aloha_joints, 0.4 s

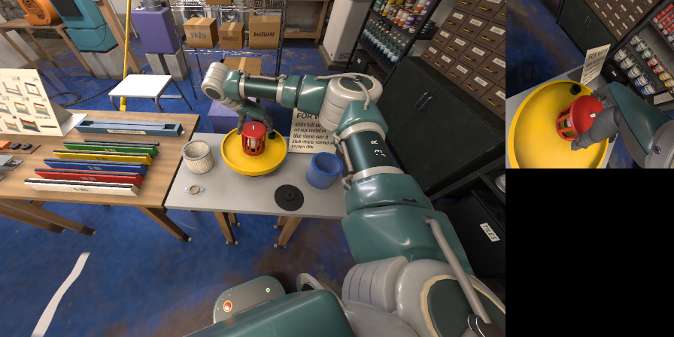R joints 93 29 -95 80 69 -116 138, 599 -182 184, 0 0 -100, -3 -100 0, 95, tips 18 -9 124, 19 103 125, 3 99 126, -13 98 121, -28 98 105. Torso joints 646. Base. Camera 126 -27 599, 57 -18 -80, -31 -95 0
[1.618, 0.501, -1.661, 1.400, 1.208, -2.019, 2.417, 0.99, 0.018, -0.009, 0.124, 0.019, 0.103, 0.125, 0.003, 0.099, 0.126, -0.013, 0.098, 0.121, -0.028, 0.098, 0.105, 0.646, 0.000, 0.000, 0.000]

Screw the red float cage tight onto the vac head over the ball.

[1.759, 0.533, -1.776, 1.450, 1.329, -1.994, 2.423, 0.99, 0.017, -0.018, 0.120, 0.020, 0.114, 0.120, 0.003, 0.109, 0.124, -0.013, 0.110, 0.120, -0.028, 0.110, 0.098, 0.646, 0.000, 0.000, 0.000]
